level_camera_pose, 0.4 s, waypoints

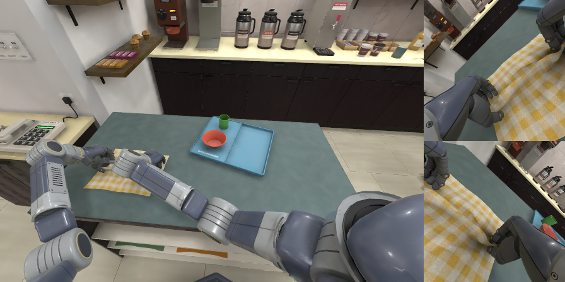R -249 597 417, 0 100 2, 5 -2 100, 0, tips 16 34 124, 21 47 124, 4 43 124, -12 47 122, -27 84 110. L -447 589 439, 0 100 2, -25 2 -97, 37, tips 15 -21 125, 21 -72 126, 4 -73 125, -12 -73 122, -28 -74 109. Base. Head -19 45. Camera 612, 0 71 70, 100 0 0
R438649354500600502505498600000t500500500i500500500m500500500r500500500l500500500 L388647360500600502475502403037t500500500i500500500m500500500r500500500l500500500 B500500500 E500500

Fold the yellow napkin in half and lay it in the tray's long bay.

Rt504539480i497478488m502492495 L388648360m500500501
